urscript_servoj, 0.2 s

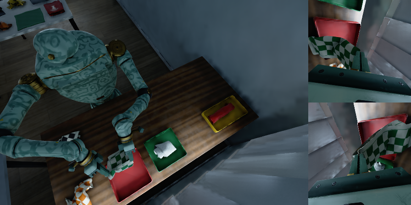R joints 118 31 -109 94 -128 58 146, 668 -103 238, 64 22 -74, -75 0 -66, 3. L joints 73 9 -43 88 64 -107 -12, 668 32 239, 64 -22 -73, 75 1 66, 2. Torso joints 253. Base. Camera 763 118 1005, -37 21 -91, 50 87 0
servoj([2.0524, 0.5380, -1.9001, 1.6385, -2.2296, 1.0186, 2.5411]) # right
rq_move(247) # right
servoj([1.2744, 0.1507, -0.7591, 1.5415, 1.1114, -1.8721, -0.2066]) # left
rq_move(250) # left
set_torso([0.253])
set_base([0.000, 0.000, 0.0000])

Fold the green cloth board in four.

servoj([2.0965, 0.5556, -1.8944, 1.7010, -2.1828, 1.0957, 2.5234]) # right
servoj([1.2768, 0.1541, -0.7453, 1.6089, 1.2158, -2.0213, -0.0958]) # left
rq_move(247) # left
set_base([0.000, 0.000, 0.0003])
